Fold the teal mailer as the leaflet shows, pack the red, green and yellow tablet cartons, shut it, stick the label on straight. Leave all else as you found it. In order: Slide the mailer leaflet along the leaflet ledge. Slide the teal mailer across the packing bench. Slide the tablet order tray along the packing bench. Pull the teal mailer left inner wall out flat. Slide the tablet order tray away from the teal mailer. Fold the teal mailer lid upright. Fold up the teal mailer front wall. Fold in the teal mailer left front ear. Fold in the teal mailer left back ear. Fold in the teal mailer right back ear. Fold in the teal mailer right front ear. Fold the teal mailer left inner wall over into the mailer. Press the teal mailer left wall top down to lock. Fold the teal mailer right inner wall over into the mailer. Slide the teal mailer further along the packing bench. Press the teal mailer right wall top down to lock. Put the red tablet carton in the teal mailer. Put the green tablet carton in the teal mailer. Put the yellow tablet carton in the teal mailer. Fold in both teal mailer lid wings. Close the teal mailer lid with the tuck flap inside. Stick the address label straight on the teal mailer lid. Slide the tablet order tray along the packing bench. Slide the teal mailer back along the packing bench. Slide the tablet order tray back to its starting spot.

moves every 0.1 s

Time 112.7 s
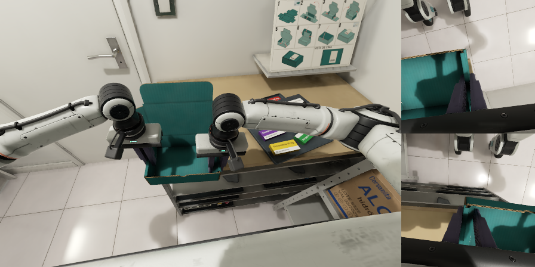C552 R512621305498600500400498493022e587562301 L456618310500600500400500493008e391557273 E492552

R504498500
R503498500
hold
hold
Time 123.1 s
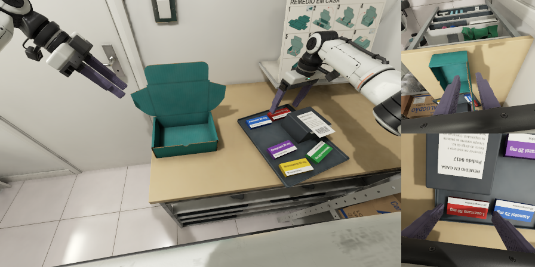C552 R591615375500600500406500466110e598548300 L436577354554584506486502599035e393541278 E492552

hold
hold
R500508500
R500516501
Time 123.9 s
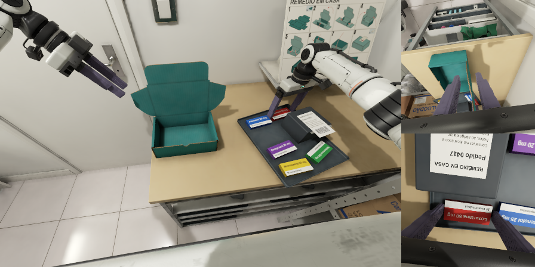C552 R591624375500600500406500466110e596551300 L436577354554584507486501599035e393541278 E492552

R500506500
hold
hold
R500499500500500500497
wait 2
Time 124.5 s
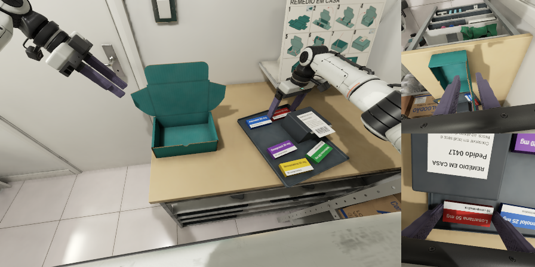C552 R591626375500600500406500466110e595552300 L436577354554584507486501599035e393541278 E492552

hold
R500500500500500500497
hold
R500500500500500500497
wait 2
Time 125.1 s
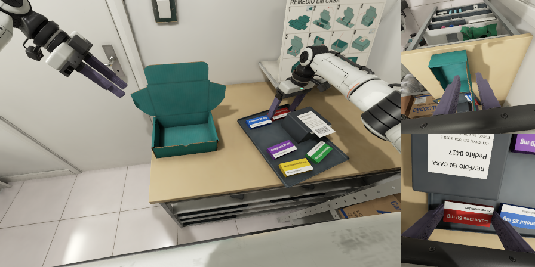C552 R591626375500600500406500466104e595552300 L436577354554584507486501599035e393541278 E492552

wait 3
R500497500
R500483500
R500466501
R500453500e507478501
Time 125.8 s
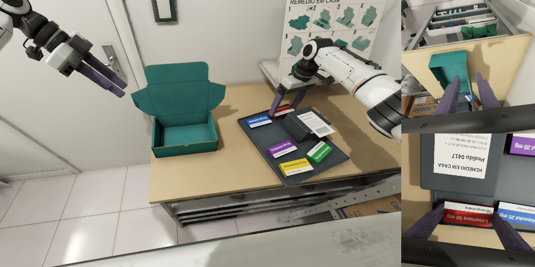C552 R591618375500600500406500466104e597549300 L436577354554584507486501599035e393541278 E492552

R499450500
R500468499
R500490500
hold
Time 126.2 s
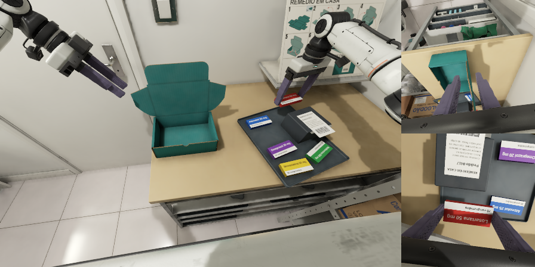C552 R591604375500600500406500467104e598543300 L436577354554584507486501599035e393541278 E492552

hold
R478498486500501500500
R457496472500503500500
R450496466500504500500
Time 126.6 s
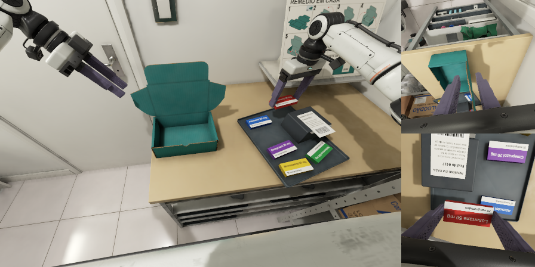C552 R582603369500600500405500468104e603545297 L435577354554584507486501599035e393541278 E492552

R449496467500504500500e509504493
R449497467499504500500
R449496467499504501500
R448496468499503501500
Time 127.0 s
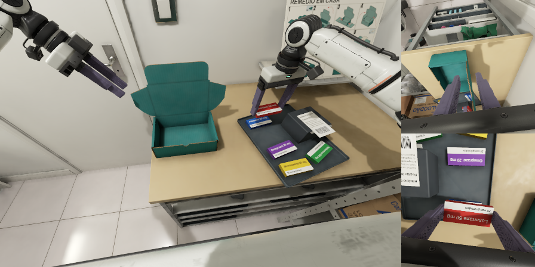C552 R560602355501600501403501474104e605547296 L436577354554584507486501599035e393541278 E492552

R447497469499503501500
R446498474499504501500
R445498479499504501500
R443499485499503500500e467501517
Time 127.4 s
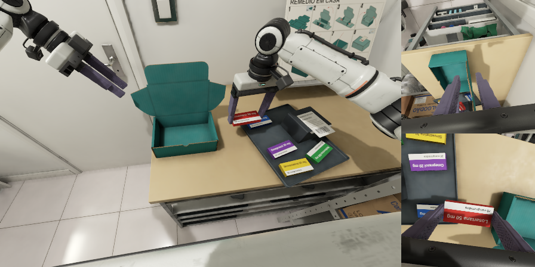C552 R536600344500600500402500479104e596550300 L436577354554584507486501599035e393541278 E492552

R441500489499503500500e462492519
R440501492e458490518
R441502493500502501500
R442505493500503501500
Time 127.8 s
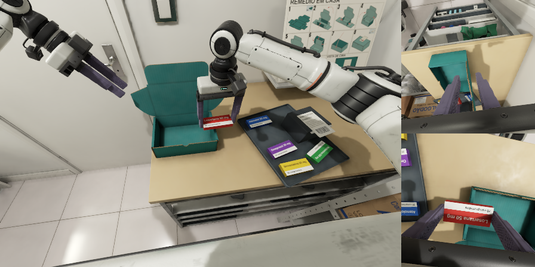C552 R510601339500600499401500483104e577547308 L436577354554584507486501599035e393541278 E492552

R444509494
R450519495501502500500
R459529496
R472541497
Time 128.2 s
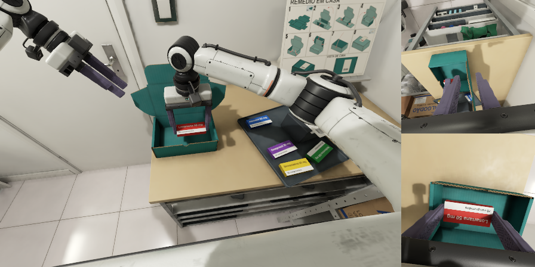C552 R489609337501600500401501486104e557551309 L436577354554584507486501599035e393541278 E492552

R483546499
R492537500e496514495
R498521500
R501510500500500501500
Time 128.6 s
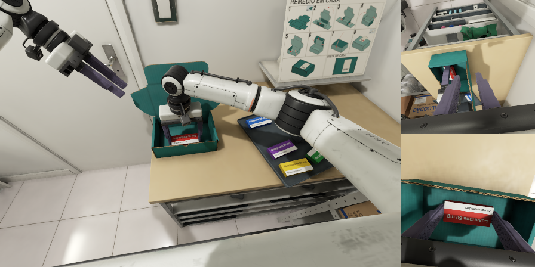C552 R484624336501600500401501486104e553557307 L436577354554584507486501599035e393541278 E492552

R501505500500500501513
R500502500
hold
R500500500
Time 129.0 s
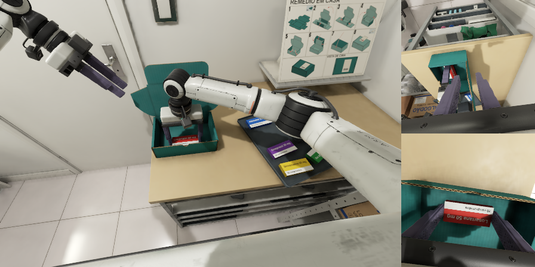C552 R484625336500600500401500486114e553558307 L436577354554584507486501599035e393541278 E492552

hold
hold
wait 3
R500498500
R500487500
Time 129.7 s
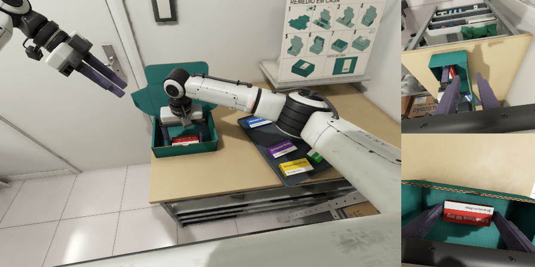C552 R484625336500600500401500486117e553558307 L436577354554584507486501599035e393541278 E492552

R502474500
R509461501
R518454501
R533460500500499500500
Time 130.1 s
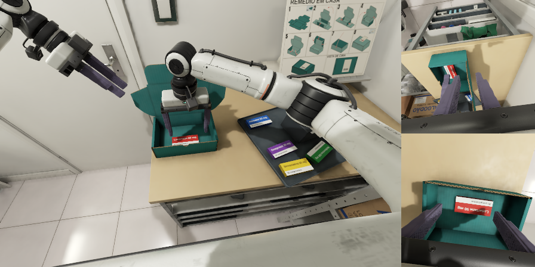C552 R490607337499600501401499486117e558551309 L436577354554584507486501599035e393541278 E492552

R545473499499498500500e541488501
R555485494499495499500
R559493488499491499500
R560498483499487500500
